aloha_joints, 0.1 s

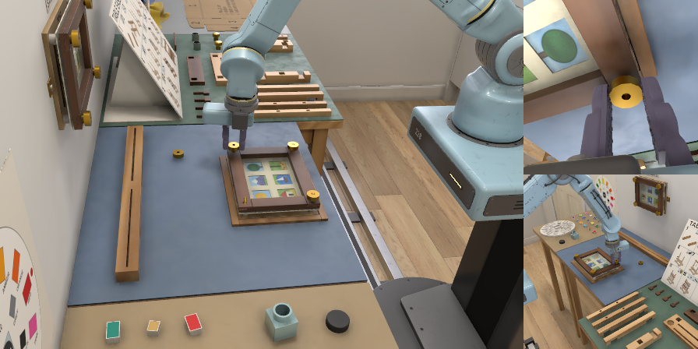R joints 10 52 2 101 -12 31 -93, 580 -75 55, 1 0 -100, 99 -17 1, 23. Torso joints 584. Base. Camera 718 887 640, -16 -81 -56, -99 16 6
[0.166, 0.900, 0.036, 1.768, -0.208, 0.542, -1.621, 0.32, 0.584, 0.000, 0.000, 0.000]

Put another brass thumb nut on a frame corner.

[0.141, 0.902, 0.004, 1.761, -0.150, 0.554, -1.512, 0.26, 0.584, 0.000, 0.000, 0.000]
